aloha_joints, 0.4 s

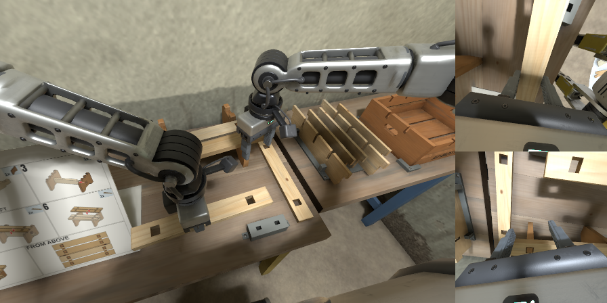R joints 86 42 -98 105 -95 81 37, 430 -163 145, 0 0 -100, -44 90 0, 68. L joints 99 12 -118 119 -96 63 23, 294 15 112, 1 0 -100, -99 -12 -1, 43. Torso joints 463. Base. Head -12 50. Camera 116 -17 532, 63 -13 -77, -21 -98 0
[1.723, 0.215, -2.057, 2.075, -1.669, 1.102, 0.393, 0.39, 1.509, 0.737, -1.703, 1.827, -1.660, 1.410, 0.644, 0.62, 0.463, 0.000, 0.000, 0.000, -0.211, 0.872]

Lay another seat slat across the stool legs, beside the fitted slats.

[1.809, 0.337, -1.988, 2.023, -1.513, 1.173, 0.525, 0.30, 1.443, 0.925, -1.773, 1.996, -1.768, 1.329, 1.091, 0.62, 0.465, 0.000, 0.000, 0.000, -0.211, 0.871]
